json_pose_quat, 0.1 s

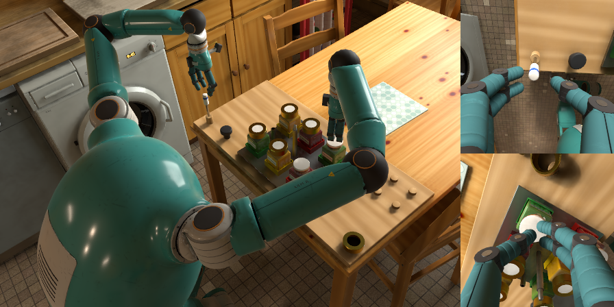R 586 -109 886, -1 -1 -100, -85 -52 1, 1, tips 0 -10 145, 12 8 147, -12 9 146. L 422 304 909, -1 1 -100, 0 -100 -1, 34, tips 0 26 145, 12 -25 147, -12 -25 147. Base. Camera -91 -668 1747, 35 60 -73, 79 -60 -11
{"right": {"position": [0.586, -0.109, 0.886], "rotation": [0.004, 0.873, -0.488, -0.002], "gripper": 0.001, "thumb": [0.000, -0.010, 0.145], "index": [0.012, 0.008, 0.147], "middle": [-0.012, 0.009, 0.146]}, "left": {"position": [0.422, 0.304, 0.909], "rotation": [0.003, -1.000, 0.001, 0.004], "gripper": 0.034, "thumb": [0.000, 0.026, 0.145], "index": [0.012, -0.025, 0.147], "middle": [-0.012, -0.025, 0.147]}, "base": [0.000, 0.000, 0.000]}

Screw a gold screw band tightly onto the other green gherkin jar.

{"right": {"position": [0.588, -0.114, 0.886], "rotation": [0.002, 0.862, -0.507, -0.006], "gripper": 0.020, "thumb": [0.000, -0.023, 0.146], "index": [0.012, 0.022, 0.147], "middle": [-0.012, 0.021, 0.146]}}
